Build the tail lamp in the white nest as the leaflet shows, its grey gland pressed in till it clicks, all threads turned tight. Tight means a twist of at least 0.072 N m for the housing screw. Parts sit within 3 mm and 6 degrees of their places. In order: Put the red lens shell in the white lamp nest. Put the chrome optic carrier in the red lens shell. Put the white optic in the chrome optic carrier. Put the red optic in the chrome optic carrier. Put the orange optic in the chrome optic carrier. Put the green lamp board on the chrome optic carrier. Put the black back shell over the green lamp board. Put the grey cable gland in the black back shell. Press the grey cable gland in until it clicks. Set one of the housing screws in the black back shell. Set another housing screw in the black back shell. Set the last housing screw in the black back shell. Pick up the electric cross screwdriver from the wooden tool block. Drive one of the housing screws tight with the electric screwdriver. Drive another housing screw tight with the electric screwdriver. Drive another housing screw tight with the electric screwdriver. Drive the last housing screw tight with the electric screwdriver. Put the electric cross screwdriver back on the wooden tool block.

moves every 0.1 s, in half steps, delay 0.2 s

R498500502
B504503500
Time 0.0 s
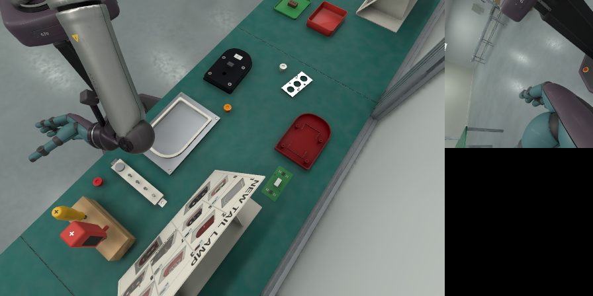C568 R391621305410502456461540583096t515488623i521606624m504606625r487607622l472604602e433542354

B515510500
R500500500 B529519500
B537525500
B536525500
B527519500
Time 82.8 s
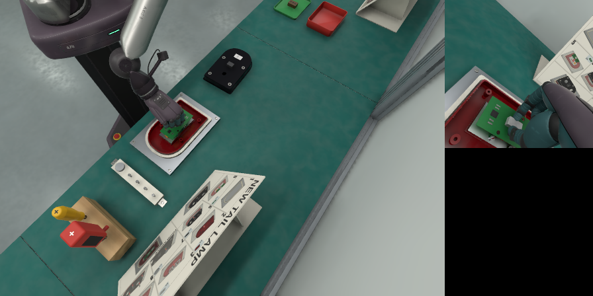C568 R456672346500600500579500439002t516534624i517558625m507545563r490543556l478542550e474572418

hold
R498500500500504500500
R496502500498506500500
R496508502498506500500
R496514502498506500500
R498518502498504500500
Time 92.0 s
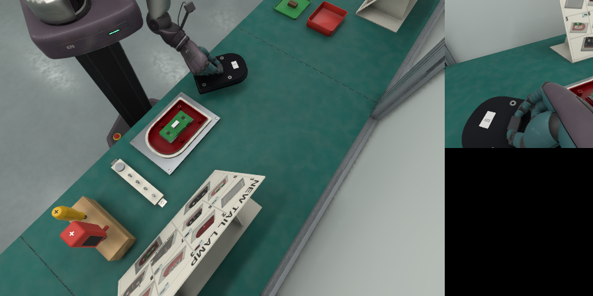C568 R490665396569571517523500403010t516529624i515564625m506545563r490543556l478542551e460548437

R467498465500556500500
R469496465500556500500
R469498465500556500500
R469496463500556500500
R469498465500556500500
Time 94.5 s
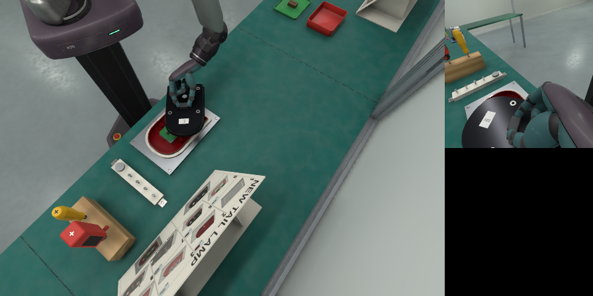C568 R462663357500571429400500499010t516529624i515564625m506545563r490543556l478542551e469544396

R473496457500554500500e488512394
R475498459500554500500e481516376
R477502462500554500500e473522367
R483504470500552500500e471530373
R486508478500548498500e468530387
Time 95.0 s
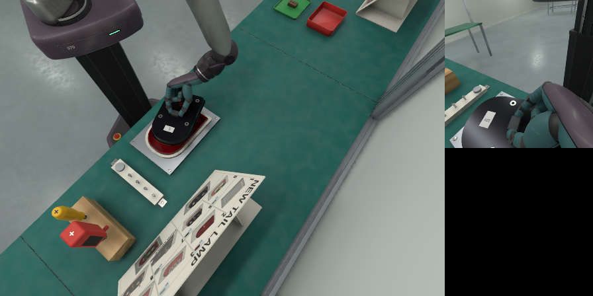C568 R457663349473571435408500538010t516529624i515564625m506545563r490543556l478542551e467547373

R492510486500540498500e472530409
R494510492500530498500e479526436
R496506496500518500500e487522458
hold
R498500500500504500500
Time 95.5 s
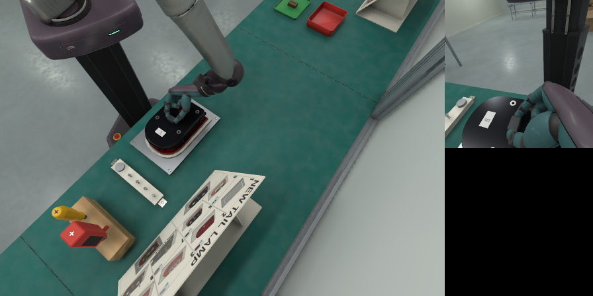C568 R455665346458571443420500560010t516529624i515564625m506545563r490543556l478542551e463551358

hold
hold
hold
R498498502502500498500
R498500502504500498500
R498502500506498498500
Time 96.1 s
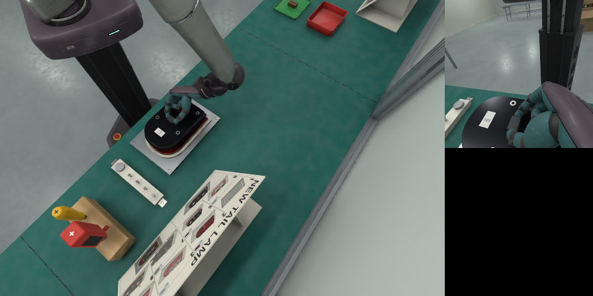C568 R455665346456571445421500562010t516529624i515564625m506545563r490543556l478542551e462553354

R498508500506498496500
R498514500506498498500
R498522500504500498500
R498526500
R498528500
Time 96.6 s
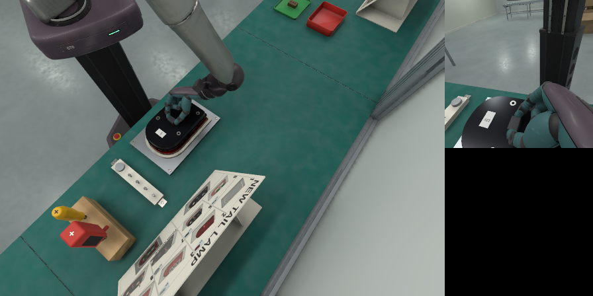C568 R455667346458573447421499561010t516529624i515564625m506545563r490543556l478542551e461553353

R498522500
R498516502
R498508502
R498504502
hold
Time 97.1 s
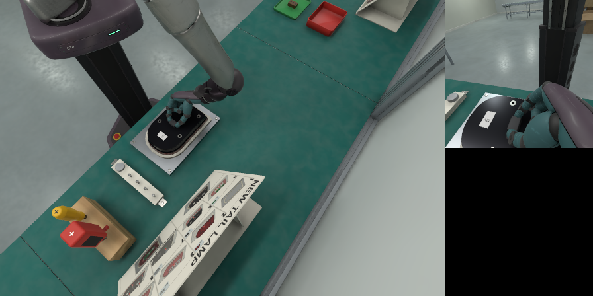C568 R455672346457574447421498561010t516529624i515564625m506545563r490543556l478542551e463557353

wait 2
Rt501511497i502488497
Rt499500500i500499500
Rt500498500i500502500
Rt500496500i500504500
Rt500490500i500510500m500500502r500499502l500499501
Rt499489500i500510500m500497504r501497503l501497503
Ri500506500m500498508r500499505l501498505
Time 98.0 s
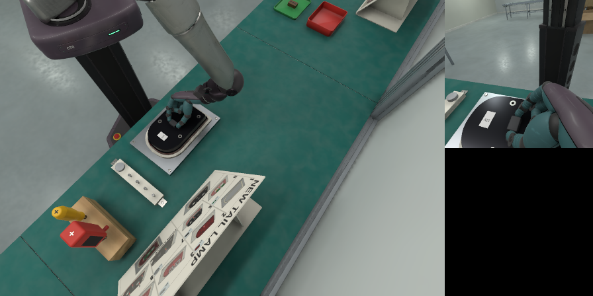C568 R455672346458574447421498561017t516525624i515569626m506545563r490543556l478542551e463558353

Rt499494500m500499507r500499503
Rm500501506r500501505l500500503
Rt499498500m500501504r500499505l500501503
R496496500500498500500r500499505l500500503
R496492500500494500500t498500500
